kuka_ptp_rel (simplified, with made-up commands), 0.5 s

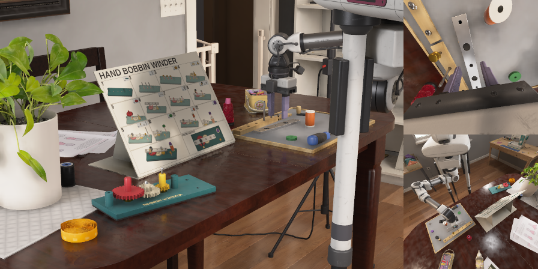R joints 52 105 -94 106 -77 82 119, 730 9 54, 1 0 -100, -92 -39 -1, 44. Torso joints 659. Base. Camera -1139 999 583, 90 -35 -27, -37 -93 -1

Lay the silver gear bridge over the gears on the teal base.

PTP_REL {A1 -0.35, A2 -3.01, A3 -2.43, A4 0.22, A5 -3.30, A6 -1.75, A7 0.51}
SET_torso({t1 1.3})
